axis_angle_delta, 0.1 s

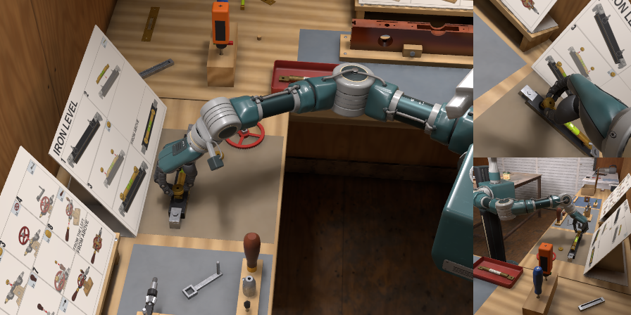R 686 133 62, 0 -1 -100, 85 53 0, 20, tips 14 29 124, 24 64 126, 6 64 125, -10 40 61, -21 40 55. Base. Camera 29 1102 1426, 31 -60 -74, -89 -45 -1

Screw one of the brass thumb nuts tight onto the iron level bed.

position: 0.1 0.1 0.1; rotation: 0.02 0.00 -1.00 27.5; gripper: 0.5; thumb: 0.2 1.4 -0.4; index: -0.2 -0.9 -0.3; middle: 0.0 -0.7 -0.3; ring: 0.0 0.1 -0.3; little: 0.0 0.0 -0.2
base: 0.0 0.0 0.0
